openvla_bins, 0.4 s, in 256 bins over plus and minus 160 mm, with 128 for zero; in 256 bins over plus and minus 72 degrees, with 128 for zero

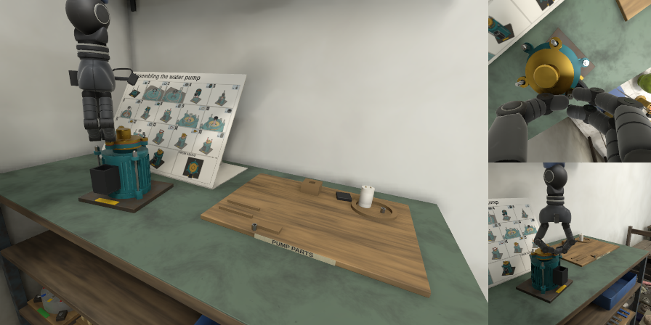R -332 -54 581, -5 95 31, 40 30 -87, 0, tips 0 -13 158, 15 13 160, -15 6 157. Base. Camera 303, 4 -95 -30

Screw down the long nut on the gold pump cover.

129 126 127 128 116 125 10 128 123 129 128 133 129 128 130 128 128 128 128
